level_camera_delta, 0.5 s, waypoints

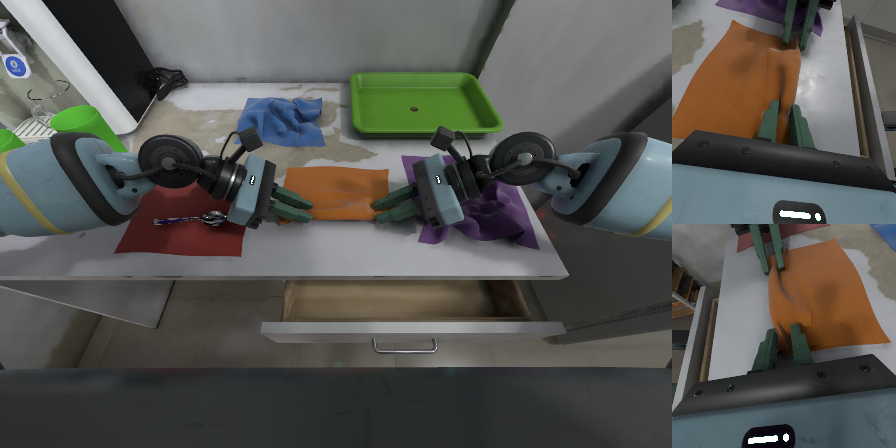R 86 357 258, -81 58 0, 0 1 100, 20. L -57 357 257, 81 59 1, 0 1 -100, 17. Base. Head 0 57. Camera 495, 0 84 54, 100 0 0

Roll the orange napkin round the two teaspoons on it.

R500503500500499499493 L500502500499500501495 B500500500 E499499
